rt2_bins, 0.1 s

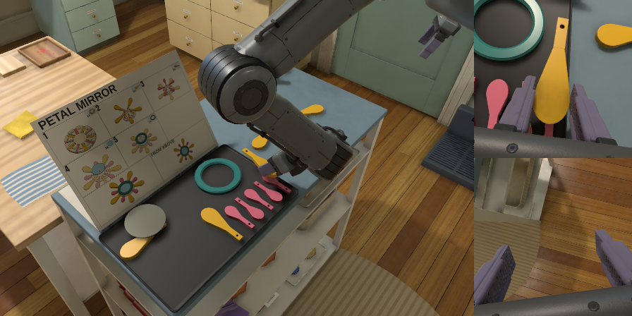R 404 -343 136, 22 29 -93, 74 -67 -3, 94. L 181 366 68, 57 20 -80, 33 -95 0, 41. Base. Camera -431 747 813, 64 -30 -71, -42 -91 0

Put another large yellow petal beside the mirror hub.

0 128 128 128 128 128 128 0 138 112 128 129 128 125 167 128 128 128
